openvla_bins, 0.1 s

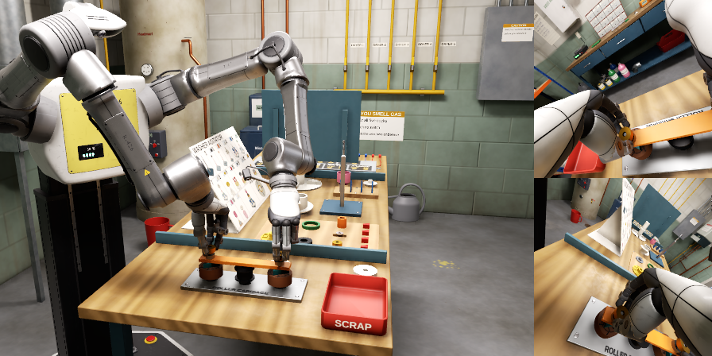R -138 164 1114, 1 96 26, 35 -25 90, 20, tips 15 31 134, 25 66 134, 6 68 135, -11 45 61. L 29 171 1075, 1 97 26, -9 -26 96, 20, tips 15 -31 134, 25 -69 135, 6 -67 135, -11 -46 60. Base. Camera 1324, -1 -96 -26

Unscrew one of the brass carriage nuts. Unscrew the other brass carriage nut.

128 128 129 128 165 138 50 128 127 128 128 128 128 128 130 128 128 128 128 128 127 128 129 165 136 51 128 128 128 128 128 128 128 128 128 128 128 128 128 128 128
